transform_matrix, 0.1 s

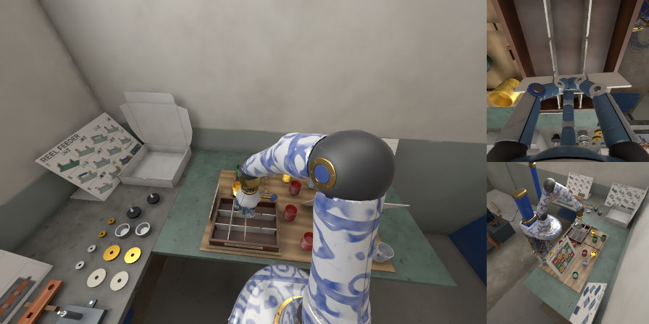R 400 172 936, -1 4 -100, -84 54 3, 0, tips 0 -5 146, 6 3 146, -8 6 146. Base. Camera 23 158 1566, 73 6 -68, 8 -100 0
matrix: -0.545 -0.838 -0.007 0.400 -0.838 0.544 0.036 0.172 -0.027 0.026 -0.999 0.936; gripper: 0.000; thumb: 0.000 -0.005 0.146; index: 0.006 0.003 0.146; middle: -0.008 0.006 0.146
base: 0.000 0.000 0.000

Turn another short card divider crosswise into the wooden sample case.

matrix: -0.556 -0.831 -0.002 0.400 -0.831 0.555 0.037 0.171 -0.029 0.022 -0.999 0.935; gripper: 0.042; thumb: 0.000 0.024 0.123; index: -0.028 -0.016 0.112; middle: 0.027 -0.016 0.112
